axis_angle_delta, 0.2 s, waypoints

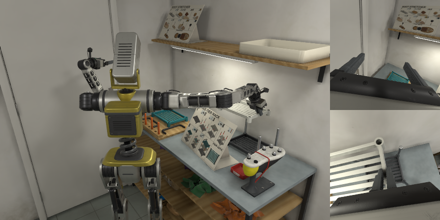R 228 -785 281, 29 -40 -87, -82 -58 -1, 10. L 491 220 575, 90 -43 -7, -43 -90 -7, 110. Base. Camera -1224 -275 914, 92 5 -38, 4 -100 -3

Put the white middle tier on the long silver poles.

right position: -3.9 -3.4 -1.6; rotation: 0.11 -0.68 -0.73 0.3; gripper: 0.0
left position: 0.0 0.0 0.0
base: 0.0 0.0 0.0
